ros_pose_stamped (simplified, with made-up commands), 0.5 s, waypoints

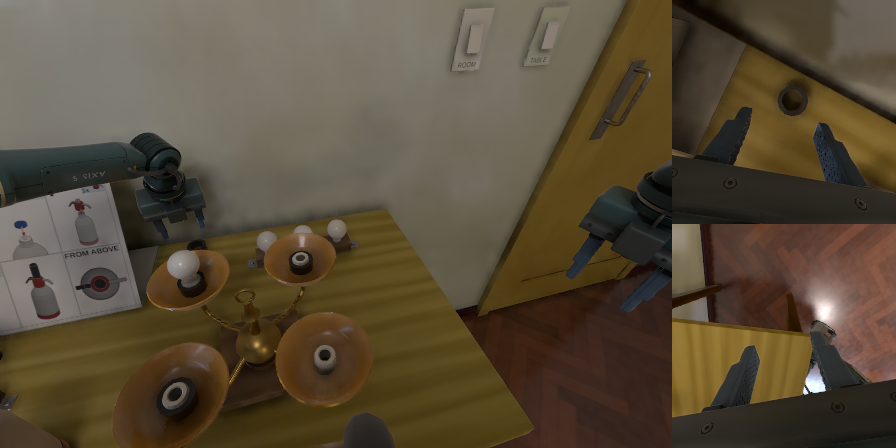R 401 -321 215, 1 0 -100, -76 -64 -1, 54. L 595 392 100, 23 20 -95, 58 -82 -4, 65. Base. Camera 114 8 528, 77 7 -63, 9 -100 0
right_pose: {position: {x: 0.4013, y: -0.3210, z: 0.2148}, orientation: {x: -0.907, y: 0.422, z: -0.006, w: 0.002}}
right_gripper: {position: 0.0538}
left_pose: {position: {x: 0.5951, y: 0.3921, z: 0.0996}, orientation: {x: -0.942, y: -0.296, z: -0.143, w: 0.064}}
left_gripper: {position: 0.0645}
base: {forward: 0.0000, left: 0.0000, turn_left: 0.000}

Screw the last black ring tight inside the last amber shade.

right_pose: {position: {x: 0.4013, y: -0.3211, z: 0.2149}, orientation: {x: -0.907, y: 0.422, z: -0.006, w: 0.002}}
left_pose: {position: {x: 0.6206, y: 0.4010, z: 0.0408}, orientation: {x: -0.929, y: -0.326, z: -0.164, w: 0.064}}
